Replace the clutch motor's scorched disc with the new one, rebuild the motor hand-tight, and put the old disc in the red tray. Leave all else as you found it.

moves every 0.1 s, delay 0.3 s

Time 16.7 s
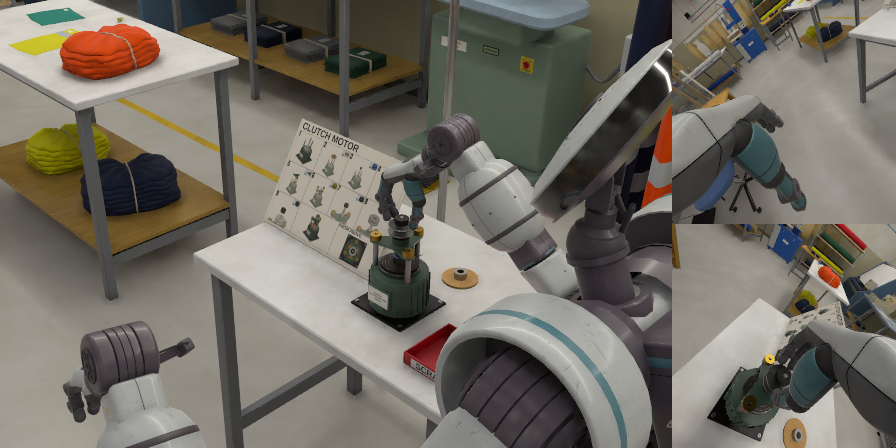C530 R537731661500600500433500574046t521524653i533591654m509591655e622746584 L412730492500600500569500427119t521513652i530370654m506370654e472749398

R499500523
R496500525t499502500
R487500522t499507500
R479501511t501511500
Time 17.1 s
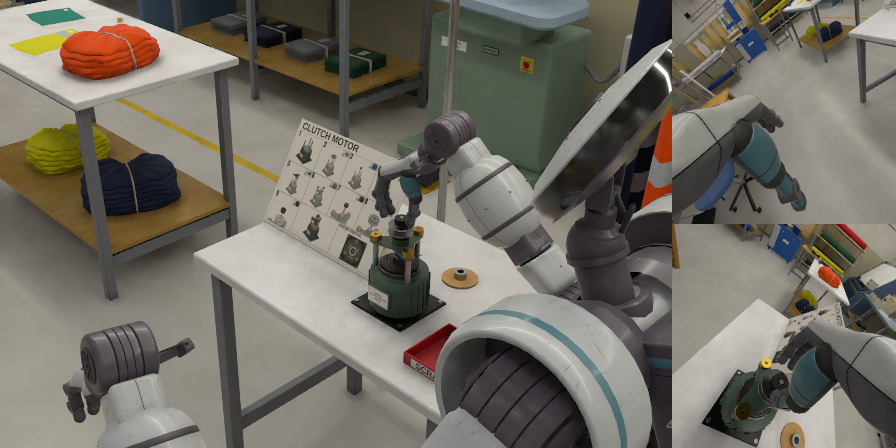C530 R535731666500600500433500574050t522520653i533591654m509591655e620744586 L412730491500600500569500427119t521513652i530370654m506370654e472749398

R475500499t504512500
R478500485t508510500
R487500477t511504500
R501501476t509498501
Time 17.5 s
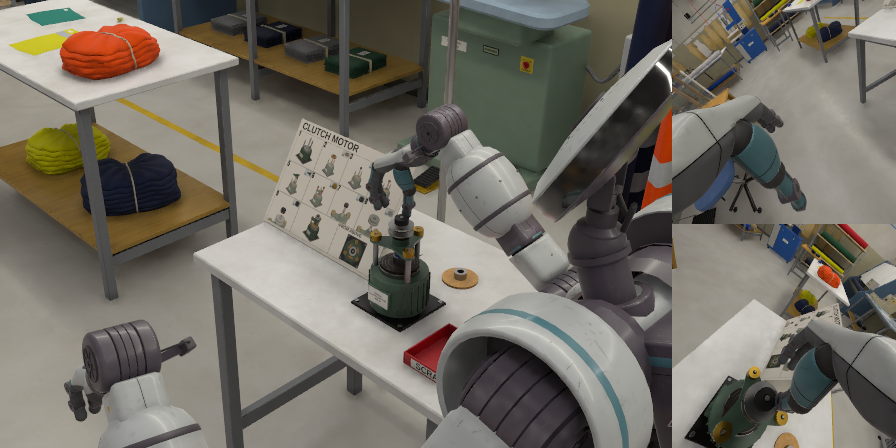C530 R531731673500600499432501574048t514523653i533591654m509591655e616739589 L412730492500600500569500427119t521513652i530370654m506370654e472749398

R513500480t505495501
R521500491t499494501
R523500502t496494500
R518501514t494494500
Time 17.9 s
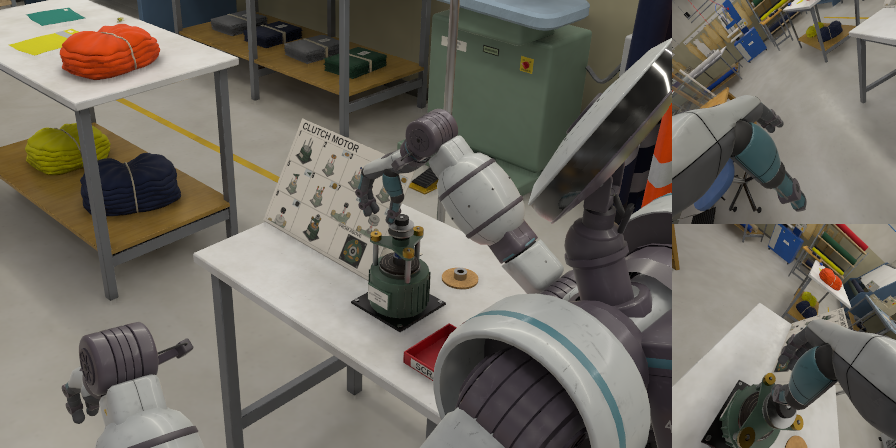C530 R527730664500600500432500574040t525531653i533591654m509591655e614742587 L411730491500600500569499427119t521513652i530370654m506370654e472749397

R511501522t492497500
R499500525t491502499
R488500522t494508499
R479500511t498510499
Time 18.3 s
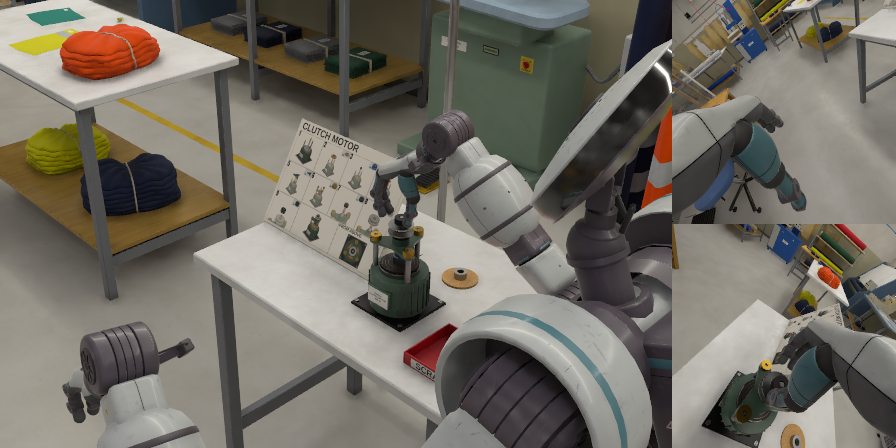C530 R535730665500600500433500574052t526519654i533591654m509591655e620744586 L412730491500600500569500427119t521513652i530370654m506370654e472749397

R475499499t502510499
R479499486t506509500
R487500478t511505501
R501501476t511497502
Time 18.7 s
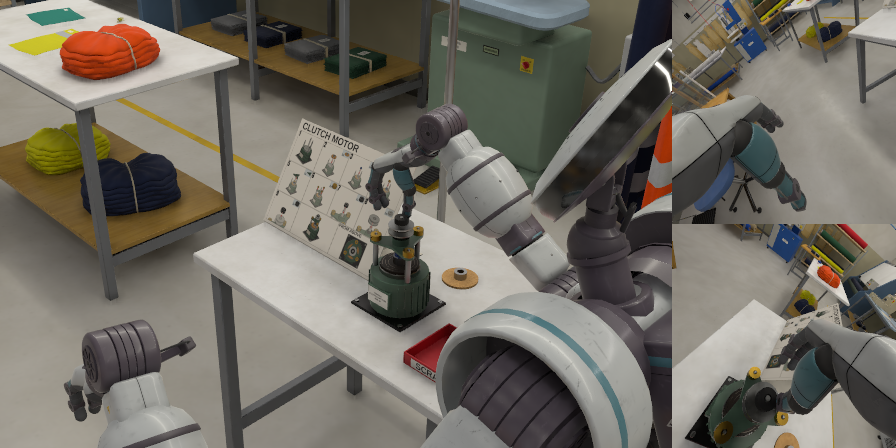C530 R531730673500600500432500574049t512522652i533591654m509591655e616739589 L412730492500600500569500427119t521513652i530370654m506370654e472749398

R512501480t509492502
R521501491t505491502
R524500502t500490501
R519500514t498493500
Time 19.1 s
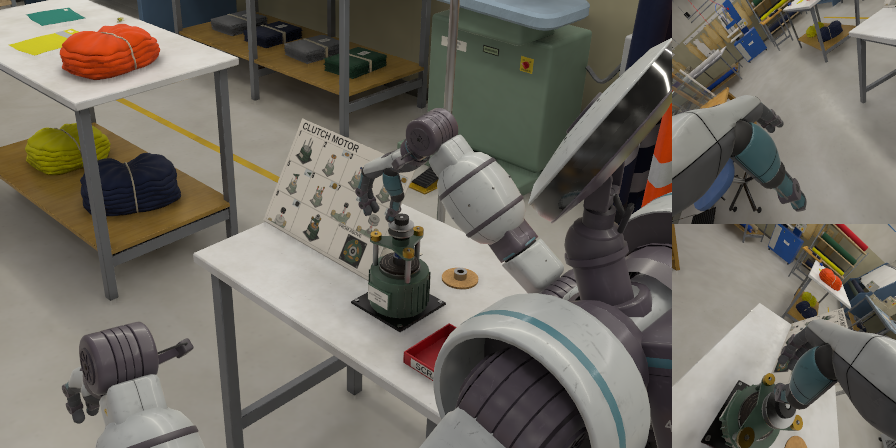C530 R527730664500600500432500574037t523534652i533591654m509591655e614741587 L411730491500600500569499427119t521513652i530370654m506370654e472749397

R511500522t494495500
R498500524t493500500
R488500521t492507500
R479500511t495512499
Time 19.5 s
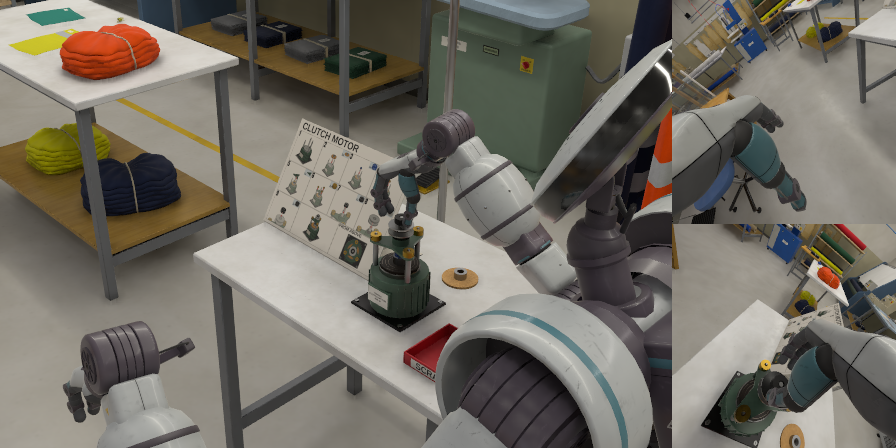C530 R535730666500600500433500574052t528519654i533591654m509591655e620743586 L412730491500600500569500427119t521513652i530370654m506370654e472749398

R475500500t501515499
R478500487t507514499
R486500478t512510500
R499500475t514501501
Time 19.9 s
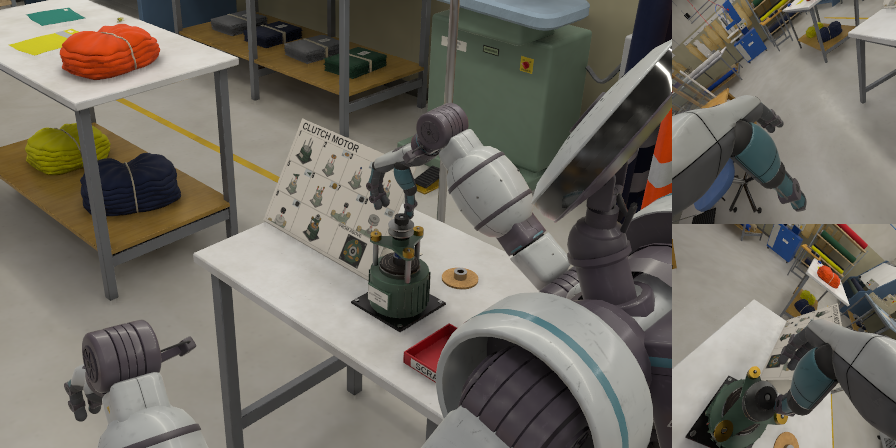C530 R531730672500600500432500574053t512518653i533591654m509591655e617739590 L412730492500600500569500427119t521513652i530370654m506370654e472749398

R512500479t510494502
R521500490t505492502
R523500500t501493502e513506497
R520501500t497493501
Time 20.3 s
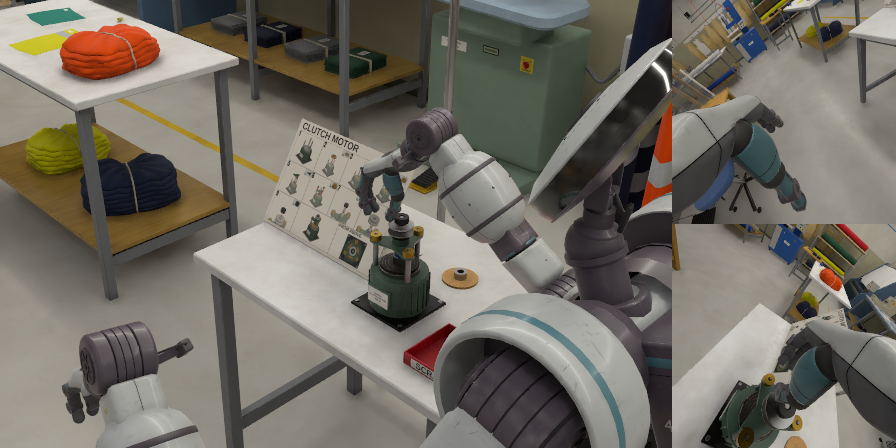C530 R527730664500600500432500573037t523534652i533591654m509591655e614741588 L411730491500600500569499427119t521513652i530370654m506370654e472749397

R514501494t494495500
R508500494t494497500
Rt496500500
Rt498501500
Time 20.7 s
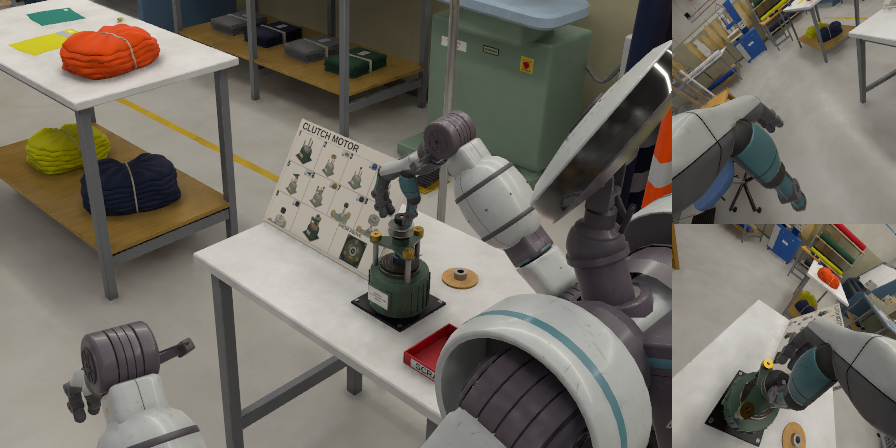C530 R536730662500600500433500574046t526525654i533591654m509591655e620745585 L412730492500600500569500427119t521513652i530370654m506370654e472749398

hold
R499500501
R496500503
R494500507
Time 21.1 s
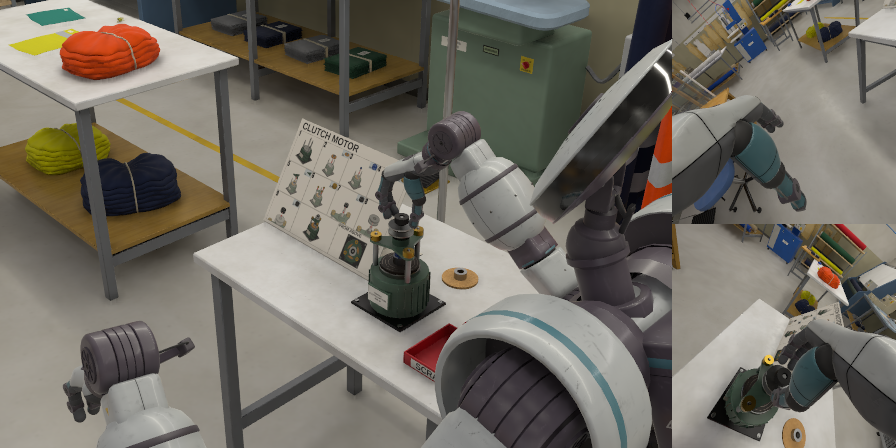C530 R537730661500600500433500574047t521524654i533591654m509591655e622745585 L412730491500600500569500427119t521513652i530370654m506370654e472749398

R496500516
R499500524
R495500525
R488500521t499508499
